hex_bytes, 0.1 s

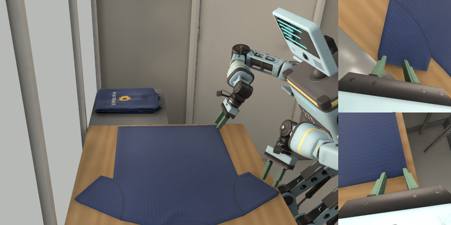R 266 841 1557, -49 87 -4, -9 0 100, 45. L 408 837 1109, -33 91 -26, -60 1 80, 45. Base. Camera 874, 1 45 89, 100 -3 0

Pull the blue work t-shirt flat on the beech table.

7F680080F80080080097580080082080D8017E6975800800800
